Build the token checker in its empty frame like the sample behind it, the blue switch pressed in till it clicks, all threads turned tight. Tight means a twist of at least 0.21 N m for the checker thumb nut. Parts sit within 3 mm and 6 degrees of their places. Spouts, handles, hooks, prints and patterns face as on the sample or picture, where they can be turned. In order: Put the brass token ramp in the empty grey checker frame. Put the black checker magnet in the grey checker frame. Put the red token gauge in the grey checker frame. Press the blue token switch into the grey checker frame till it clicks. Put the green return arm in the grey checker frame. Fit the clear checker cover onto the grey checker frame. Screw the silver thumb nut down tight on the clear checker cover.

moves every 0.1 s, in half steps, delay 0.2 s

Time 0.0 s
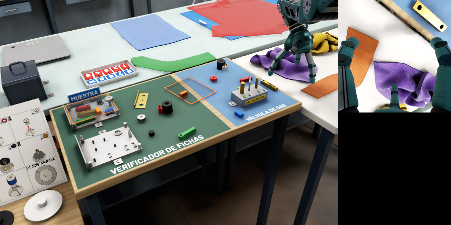C535 R607638502500600500449500586148t500416653i573542653m427542653e598561454

hold
R501494502497490502500t500502501i498499501m502499501
R500486504493472504500t500507502i491495503m509495503
R500480507490454506500t500505500i496498500m504498500
R498478504490444506500
R491478501490438503500t500501499i500500498m500500498
R484482493494436501500t500502499i498499499m502499499
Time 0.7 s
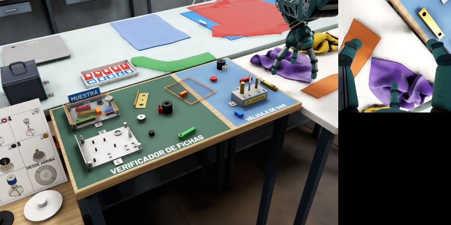C535 R607635503497600494430502572139t500422654i567539654m433539654e597559455

R478484483498436501500t500503499i497498499m503498499
R474486467504440500500t500504500i497498500m503498500
R472484456508440502500t500504500i496498500m504498500
R475478450506438506500i496498500m504498500
R478472455502436508500t500503500i496498500m504498500
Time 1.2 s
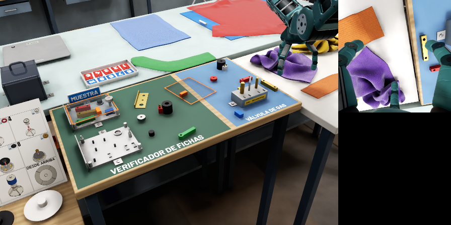C535 R601630497501600493402502519131t500426653i564537653m436537653e591575439

R479472464499434505500t500503500i496498500m504498500
R476472470498434504500t500503500i496498500m504498500
R473472469499434503500t500503500i496498500m504498500
R473472465502434503500t500507500i496498500m504498500
R472472456504436502500t500503500i496498500m504498500
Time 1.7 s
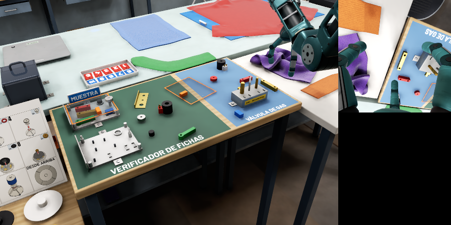C535 R596623488500600493406498467120t500431653i558534652m442534652e591583426

R475472452506442503500t500507500i496497500m504497500
R477474453508450502500t500502500i496497500m504497500
R486480464508462502500t500502500
R492490482t500502500
Rt500503500
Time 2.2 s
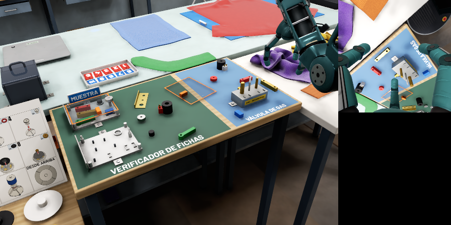C535 R590616477500600499435500424106t500438653i553530652m447530652e592589410

Rt500501500i497498500m503498500
R501500502500500500500t500505500i491495500m509495500
Rt500501500i499499500m501499500
Rt500501500i502501500m498501500
R496508505500504500500t500502500i502501500m498501500
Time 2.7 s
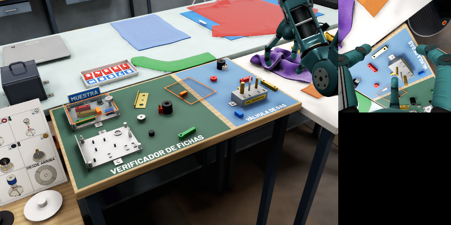C535 R589615476500600500438500421095t500441653i547527652m453527652e593590407

R489526520500514500500
R480544537500526500500t500504500i497498500m503498500
R474558550500534500500t500502500i496498500m504498500
R473562553500536500500t500506500i491495500m509495500
R475560549500536500500t500504500i497498500m503498500
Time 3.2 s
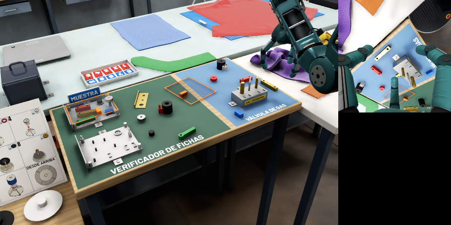C535 R586623483500600500427500432093t500445653i547527652m453527652e591588411

R479554540500530500500t500504500i496498500m504498500
R485548525500520500500t500501500
R493536511502512499500t500505499i493496499m507496499
R498518504t500501500i499500500m501500500
Rt500506499i494496499m506496499
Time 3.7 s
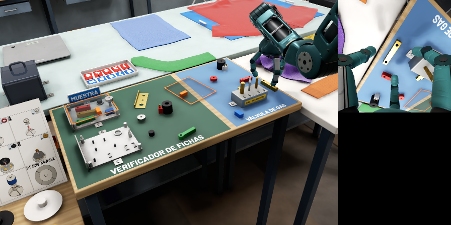C535 R581636491500600499414500450081t500449653i542524652m458524652e587585420

Rt500501500i503501500m497501500
hold
Rt500503501i497498501m503498501
R500502500t500509501i490494501m510494501
R500504500t500512500i490494500m510494500
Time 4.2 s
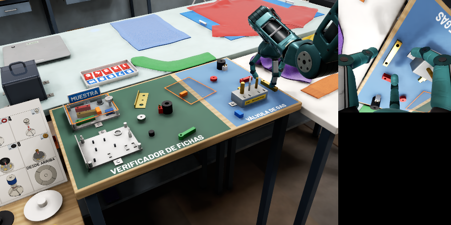C535 R581637491500600500413500451076t500453652i540523652m460523652e587585420

R500504500t500512500i489494500m511494500
R500504500t500512500i491495500m509495500
R500504500t500504499i495497499m505497499
R500504500t500501500i499499500m501499500
R500504500t500501500i499499500m501499500
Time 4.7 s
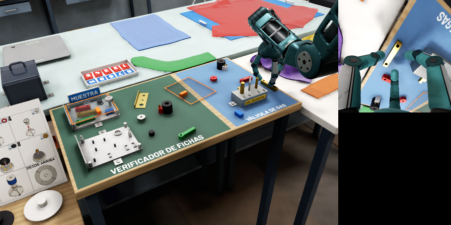C535 R581638491500600500413500451043t500470653i526515653m474515653e587585420

R500504500t500507499i493496498m507496498
R500504500t500501500i499499500m501499500
R498504501t500502499i497498499m503498499
Rt500500501i502501501m499501501
R500502500
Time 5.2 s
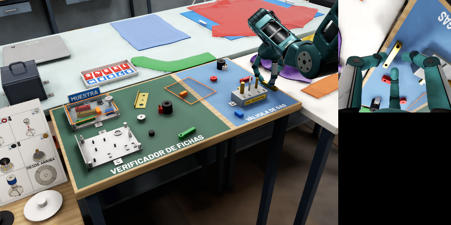C535 R581639491500600500413500451035t500473652i522513652m478513652e587585420

R500504500
R500510500
R500518500
R500522500t500502499i499499499m502499499
R500520500t500506498i494497498m506497498
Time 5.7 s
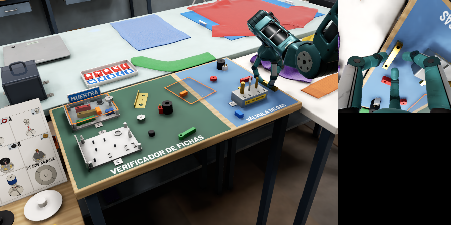C535 R580641491500600500413500451036t500474653i523513652m478513652e587585420

R500514500t500502500i499500500m501499500
Rt500503499i496498499m504498499
Rt500498501i501501501m498501501
Rt500501501i500500501m500500501
Rt500503501i498499501m502499501
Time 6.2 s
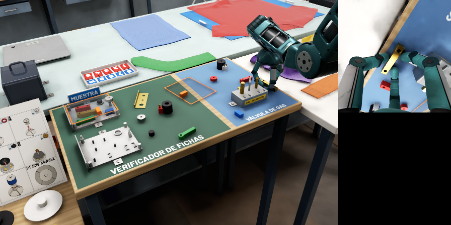C535 R581645492500600500413500451028t500478652i520511651m481511651e587585420

Rt500504500
Rt500506500i496498500m504498500
Rt500506500i496498500m504498500
Rt500505500i496498500m504498500
R499502498498500501500t500500499i496497500m500500499
Ri495497500
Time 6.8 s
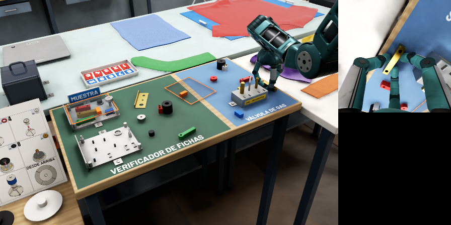C535 R581644492501600500413501451021t500482653i517510653m483510653e587585420

Ri497498499m500500499
Rt500508498i495497497m507496498
Rt500514495i490494493m513492494
Rt500517493i485491491m517490491
Ri486492492m514492492
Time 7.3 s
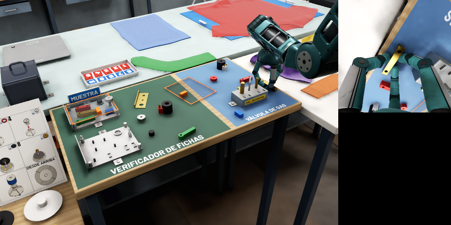C535 R580644491500600499413500451018t500482653i514508653m485509652e587585421

Rt500515493i488492493m512493493
Ri489493494m511493494
Ri490493494m510493494
Ri490492494m510493494
R501500502i491492494m510492494
R501486502i491492494m510492494
R499468503i491492494m510492493
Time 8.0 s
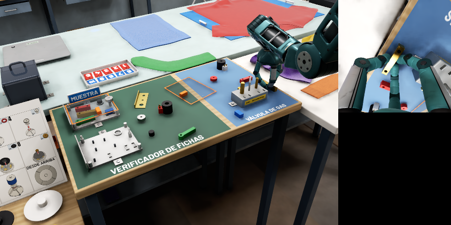C535 R581644491500600500413500451012t500482653i511506651m489506651e587585421

R498446501501496502500t500516492i491491494m509492494
R498430501500488500500i492491494m509491494
R499418503500480500500i487493492m512493492
R495412507500476500500
R490420515500474500500
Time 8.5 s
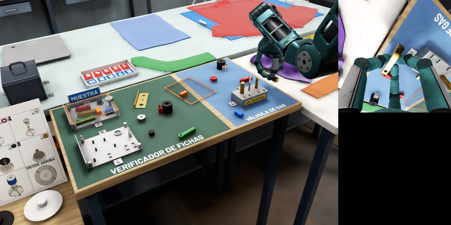C535 R580632492500600500416500446012t500482653i511506651m489506651e587585420

R484436523500476500500
R479462531500480500500
R476486535500484500500
R482498524500490500500
hold
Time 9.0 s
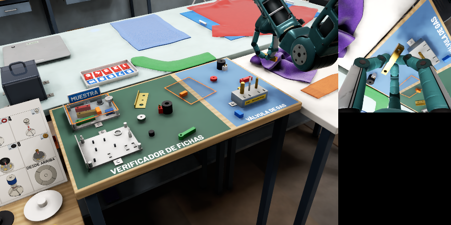C535 R576617498500600500429500429011t500481653i510506650m490506650e584582427

hold
hold
hold
hold
B492500500
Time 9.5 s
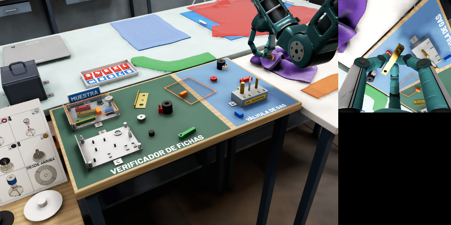C535 R575617499500600500431500428011t500481653i510506650m490506650e584581428

R500500500 B477500500
B461500501
B451500501
B448500501
B453500500
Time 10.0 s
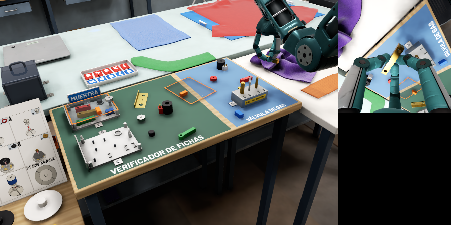C535 R580618491500600499431500428011t500481653i510506650m490506650e588581421

B466500500
B484500501
B497500506
B502500515
B502500528
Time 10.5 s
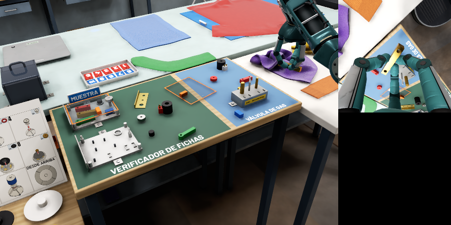C535 R590616474499600501431500428011t500481653i510506650m490506650e598581403

R500498496 B500500541
B500500552
R499496494 B499500561
B500500569
B500500575
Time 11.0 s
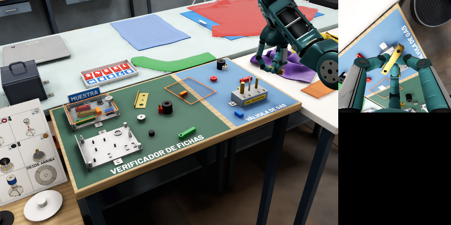C535 R572617469500600500441500420011t500481653i510506650m490506650e592581401

B500500579
B500500581
B500500582
B500500580
B500500577
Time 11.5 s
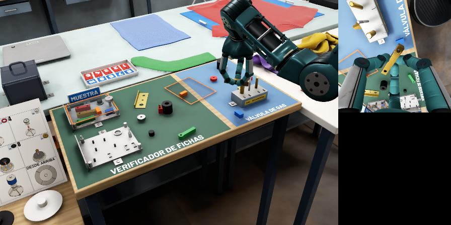C535 R540617451500600500465500406011t500481653i510506650m490506650e578581391

B500500571
B500500564
B500500554
B500500543
B500500532
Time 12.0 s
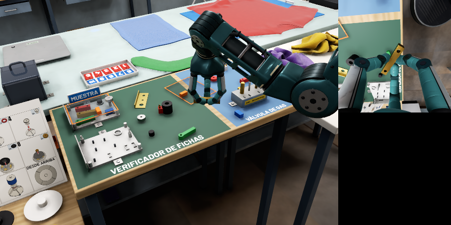C535 R516617427500600500490500401011t500481653i510506650m490506650e568581377

B500500520
R502500503 B501500508
B507500501
B519500499
B533500500
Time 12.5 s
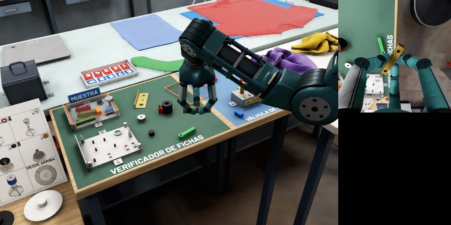C535 R510617418500600500498500400011t500481653i510506650m490506650e566581372

B545500500
B555500501
B562500501
B566500501
B567500501
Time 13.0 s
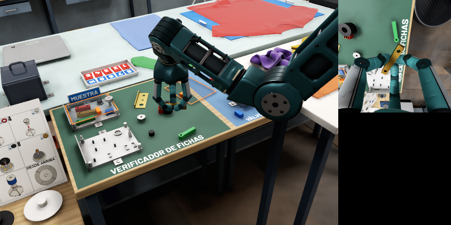C535 R490617424500600500498500400011t500481653i510506650m490506650e549581377

B565500501
B560500501
B553500501
B544500501
B532500500
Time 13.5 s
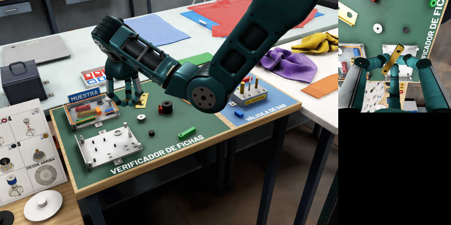C535 R455617433500600500499500400011t500481653i510506650m490506650e511581387

B519500500
hold
hold
hold
hold
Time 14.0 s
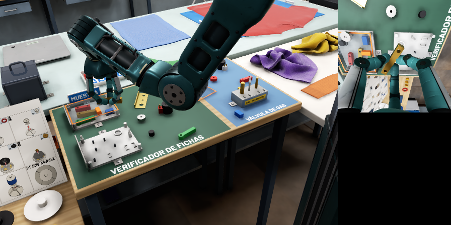C535 R446617436500600500499500400011t500481653i510506650m490506650e502581390

hold
hold
hold
hold
hold
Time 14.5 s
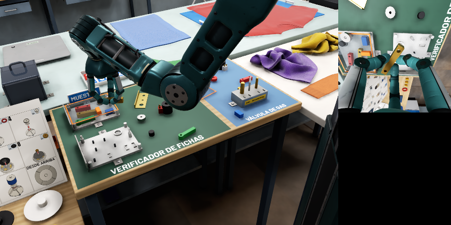C535 R447617435500600500499500400011t500481653i510506650m490506650e502581389

R499508482500496500500
R494522466502490499500
R489538446504482500500
R487544434504478500500
R487550426504478500500
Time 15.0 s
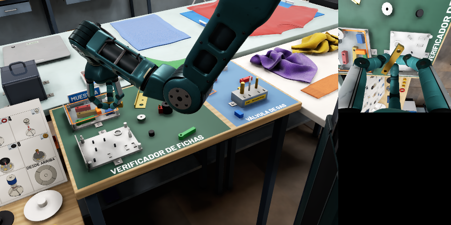C535 R446620431500600501503501400011t500481653i510506650m490506650e504582387

R488550428504478500500
R490550439504480500500
R492546454503482501500
R495542475
R498534489500496500500
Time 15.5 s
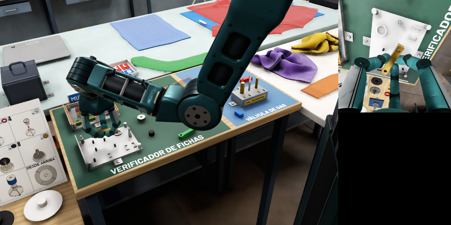C535 R444633414500600505523505403011t500481653i510506650m490506650e510586378

R502520499
hold
hold
hold
hold
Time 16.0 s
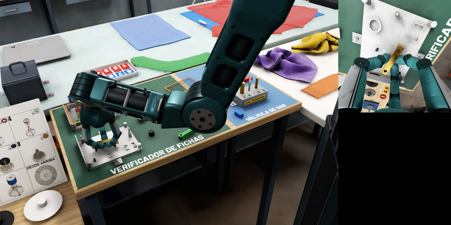C535 R443639412500600505526505404011t500481653i510506650m490506650e512587377

hold
R497500499501500502500
R496502500502498503500
R498506501
R500508500
R500510500
R500510500
R500510500
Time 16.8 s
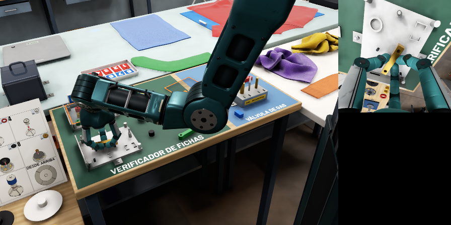C535 R443640412499600506526506404011t500481653i510506650m490506650e513587377

R500510500
hold
R500502500
hold
hold
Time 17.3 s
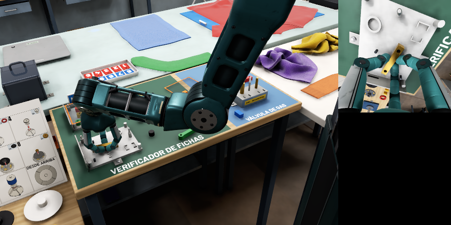C535 R443642412499600506526506404011t500481653i510506650m490506650e513587377

Rt500515493i491495494m509495495
Rt500507496i499499498m501500499
Rt500497498i508505501m492505502
Rt500494499i512507503m488507503
Rt500494500i513507503m487507503
Ri508504502m493504502
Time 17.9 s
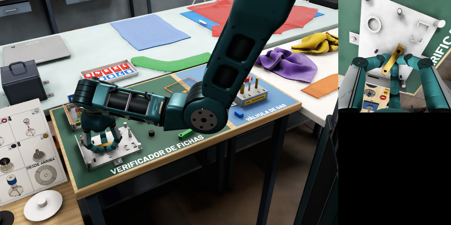C535 R443642412499600506526506404017t500479652i513507650m487507650e513587377

Rt500499500
hold
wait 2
R502482499
R505464501
R520452511500504500500i499500500
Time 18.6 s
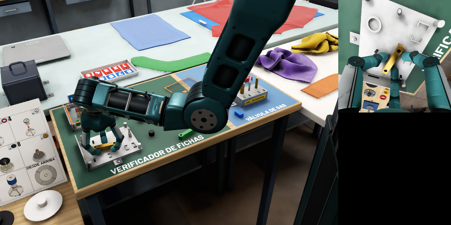C535 R443642412499600506526506404034t500475652i522513652m479512652e513587377

R543452521497508499500
R569464534496510498500
R585478543495510499500t500502500i497499500m503498500
R590492547495510499500t500502499i496498498m504498498
R584500546495510499500t500507498i491495496m510494496
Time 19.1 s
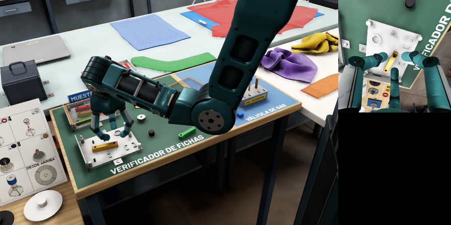C535 R453632417499600505521505402034t500475652i522513653m478513653e517589377

R573508538497510499500t500501500i499499499m502499499
R562512531497508499500t500504499i495497498m505497498
R545520522499506498500t500498501i504502502m496502502
R529526513499504498500i503502502
R513520506
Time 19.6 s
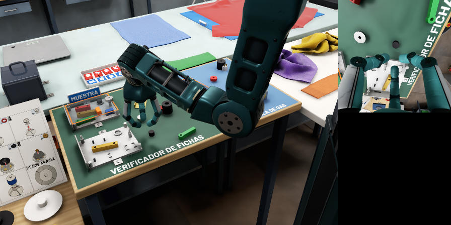C535 R472633427500600500513500401020t500480651i516509650m485509650e529591377

Rt500499501
hold
R500500500
R500502500
R504512502
R506524503
